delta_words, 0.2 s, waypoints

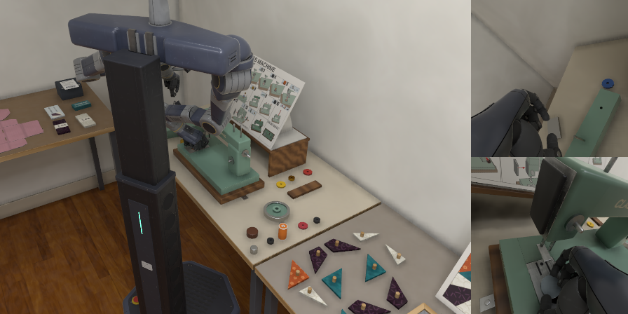R -163 1042 1629, 6 96 27, 98 0 -21, 18, tips 17 23 106, 18 68 107, 7 43 72, -10 41 64, -21 39 58. L -271 888 1836, 0 100 0, -13 0 -99, 12, tips 17 -28 106, 18 -66 108, 6 -44 74, -10 -40 66, -22 -39 59. Base. Camera 1879, 0 56 83, 100 -1 0

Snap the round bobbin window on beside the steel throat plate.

R close 15t500503499i500495499m500500497r500500497l501500498 L right 0 tipaway 0 close 1t500500500i500500500m500500500r500500500l500500500 B500500500
